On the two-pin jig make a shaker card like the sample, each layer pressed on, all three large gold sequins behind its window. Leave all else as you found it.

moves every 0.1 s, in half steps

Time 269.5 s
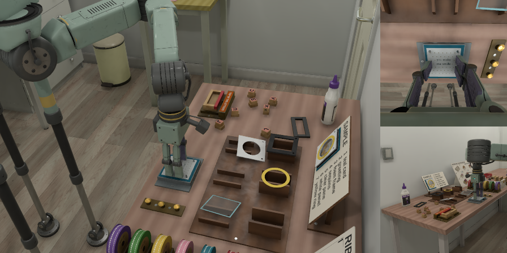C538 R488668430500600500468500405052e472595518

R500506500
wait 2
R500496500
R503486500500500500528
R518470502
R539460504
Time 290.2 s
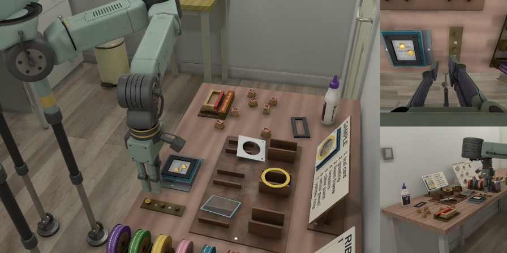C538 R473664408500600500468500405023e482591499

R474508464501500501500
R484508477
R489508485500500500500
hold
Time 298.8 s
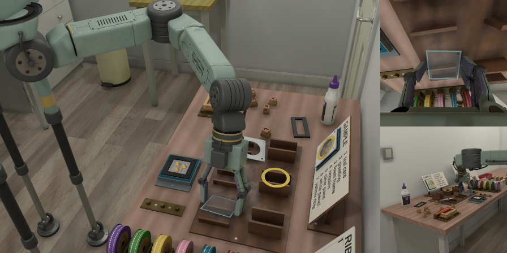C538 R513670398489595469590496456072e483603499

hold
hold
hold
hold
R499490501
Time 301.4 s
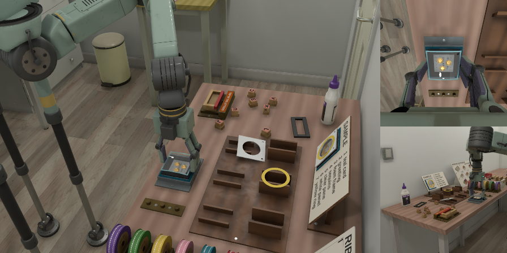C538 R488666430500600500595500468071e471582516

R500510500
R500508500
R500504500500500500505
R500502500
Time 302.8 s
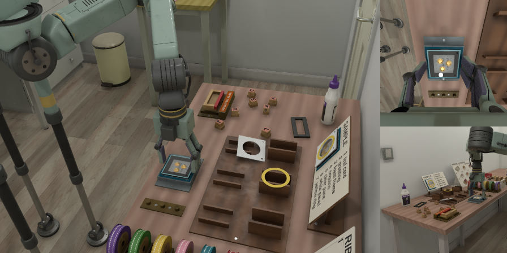C538 R488667430500600500595500468076e471582516

hold
hold
hold
hold
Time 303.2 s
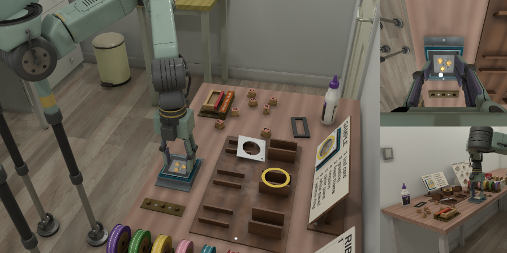C538 R488667430500600500595500468052e471582516

R500502500
R500504500
R500506500
R500506500
R500508500
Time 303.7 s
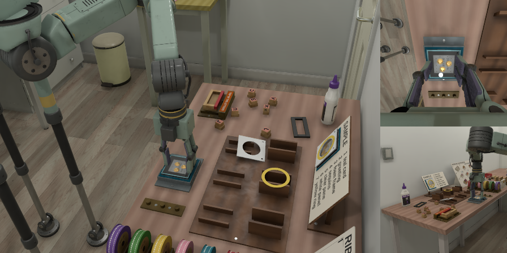C538 R488667430500600500595500468052e471583516

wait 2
R500502500
R503496500500504503531
R510486502500516503500
R521480505500530506500e500508503
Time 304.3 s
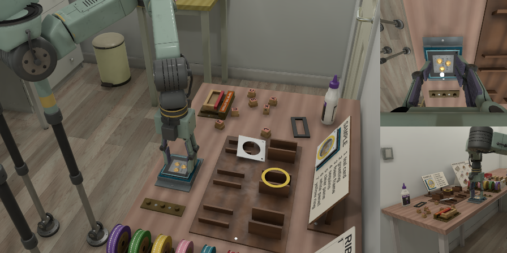C538 R488666430499600500594501466054e471582516

R536482510501536507500e503514503
R552486512500538508500
R559490514500540508500
R557494515501538507500
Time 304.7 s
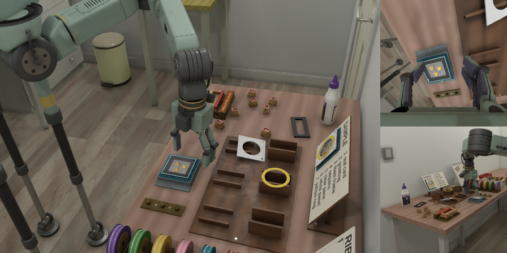C538 R498663433493600501579506440083e472586516

R559496514501538507500
R559496514501538507500
R559496514500538506500
R560496515500538506500
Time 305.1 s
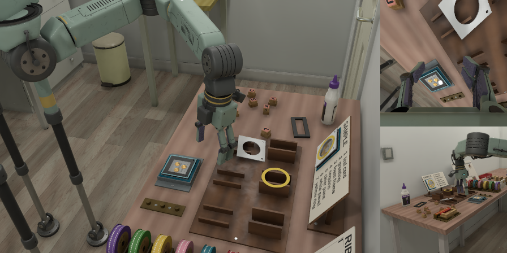C538 R511662436488599504559510420083e475589512

R559498514500538506500
R559500514500538506500
R560500515501538507500
R560500515501540507500
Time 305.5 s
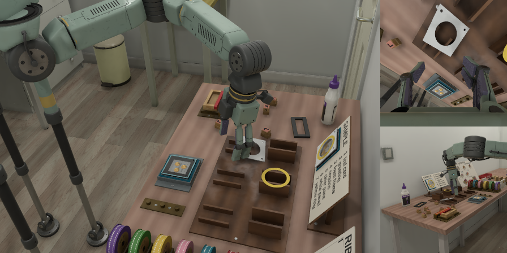C538 R524661439484598507534512407083e479591506

R556502513500538506500
R549504512501538504500
R541504509501538504500
R530504505501538507500
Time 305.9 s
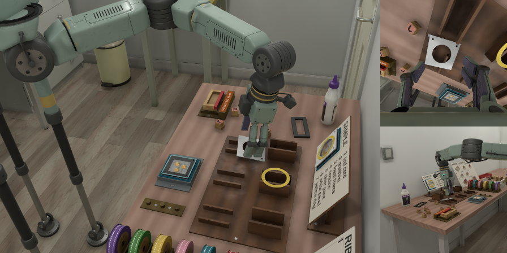C538 R534662441482598512507514401083e483593499

R521504505501540507500
R513504505500536506500
R506502503500522503500
R501502501
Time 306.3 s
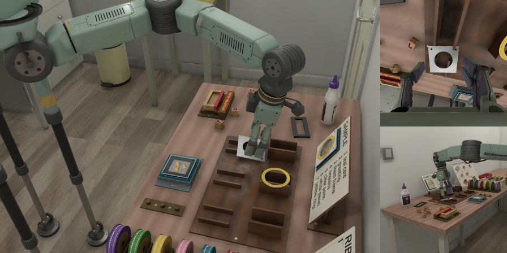C538 R537663442481597517483514402083e484594495

hold
hold
hold
R491508503
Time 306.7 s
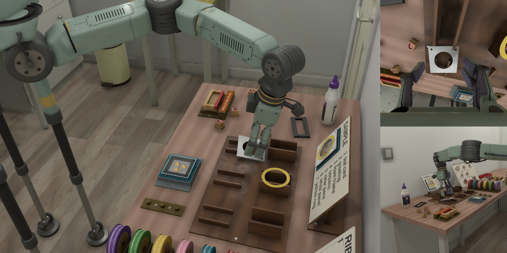C538 R537663442481597517482514403083e484594495

R484516504
R486522505
R491524505
R496522504
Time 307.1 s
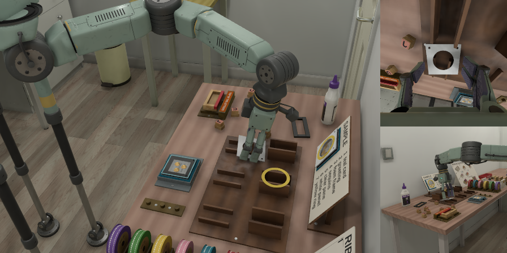C538 R535667443481597517482514403083e484596497

R498514504
R499508501
hold
R500502500
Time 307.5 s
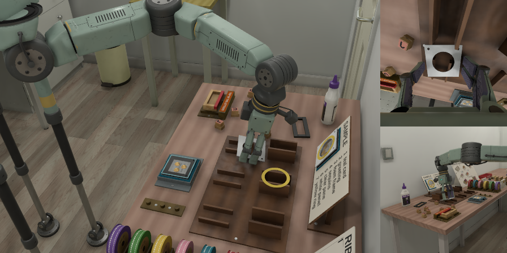C538 R534669444481597517482514403083e484597498

R500500500500500500490
hold
hold
hold
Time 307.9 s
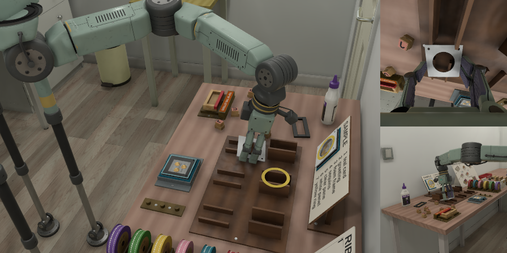C538 R534669444481597517482514403073e484597498

hold
hold
hold
R500490500
R499480501
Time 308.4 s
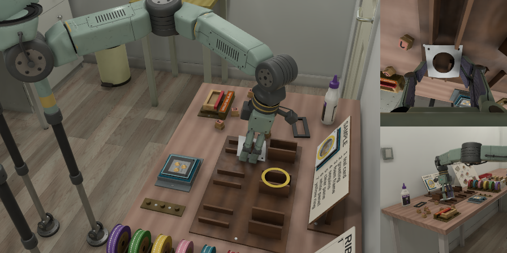C538 R534669444481597517482514403073e484597498

R489466497
R472460493
R443468485497504497500
R416480477493506495500
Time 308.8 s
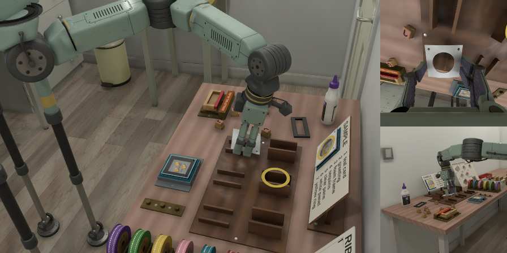C538 R528661442482597517481513403073e482592501

R402490474492508494500
R399496474490508493500e476498547
R398502472490508493500
R402506474490506493500
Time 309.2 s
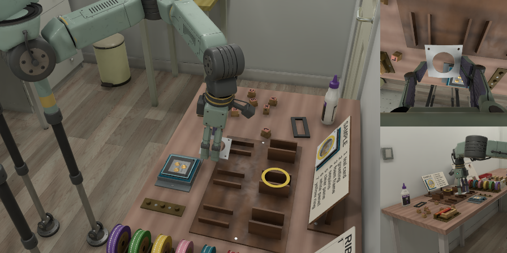C538 R508660436489599511476509403073e476590511

R405510474492506494500
R419512477490506495500
R434514479490508495500
R452516487490508493500
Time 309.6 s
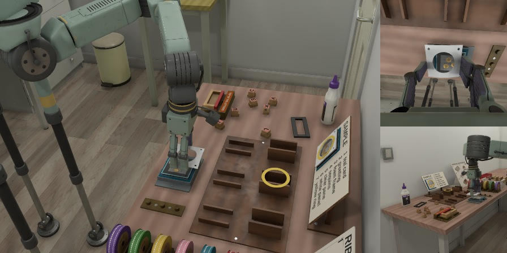C538 R490662432495600506472504404073e473591516

R471516492490508493500
R485514495492506494500
R494508497494504497500
R499504499
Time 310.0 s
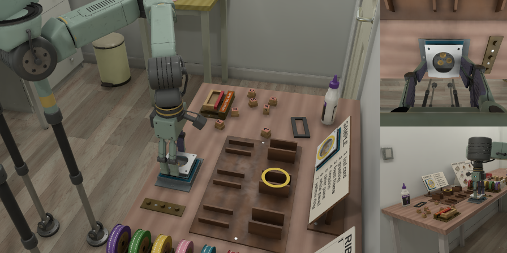C538 R486665430500600500468500405073e472593519

R500502500
hold
hold
hold
R500502500
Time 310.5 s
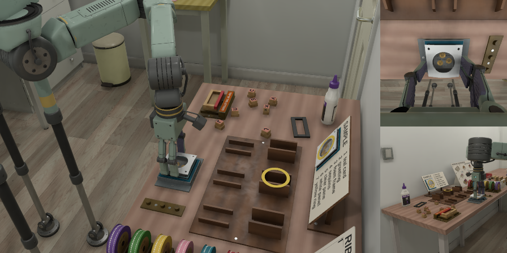C538 R486665430500600500467500405073e471593519

R500504500
R500506500
R500508500
R500508500
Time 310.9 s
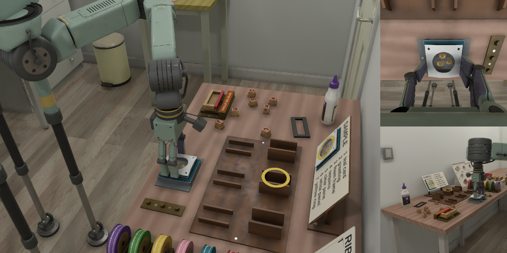C538 R486667430500600500467500405073e472593519

R501508499
R501506499
R500504500500500500506
hold
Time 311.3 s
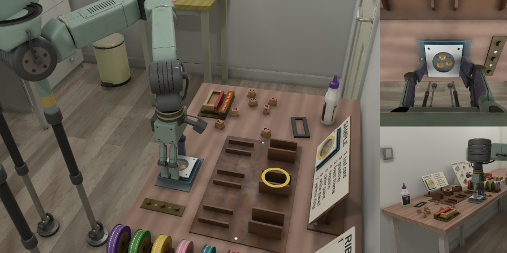C538 R486668430500600500467500405076e472594519

hold
hold
hold
R500494500
R500488500
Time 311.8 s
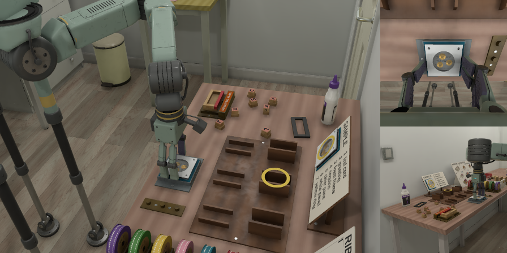C538 R486668430500600500467500405079e472594519

R500488500
hold
R500500500
hold
hold
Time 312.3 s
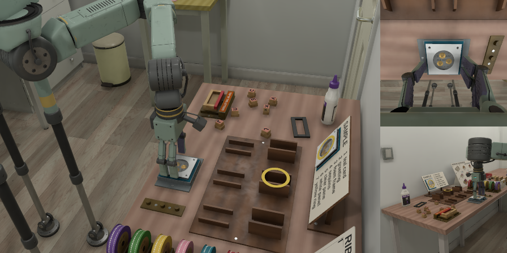C538 R486666430500600500467500405079e472593519

R507500496
R514498495500500500473
hold
hold
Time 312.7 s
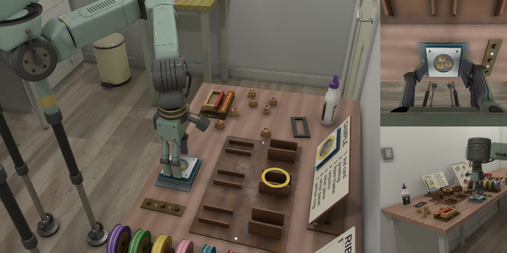C538 R488666429500600500467500406074e472593518

R500500500
hold
hold
hold
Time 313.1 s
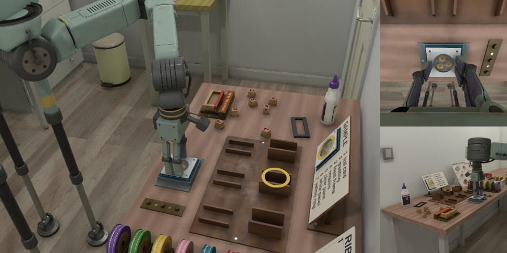C538 R488666429500600500467500405052e472593518

R500504500
R500506500
R500508500
R500506500
R500508500
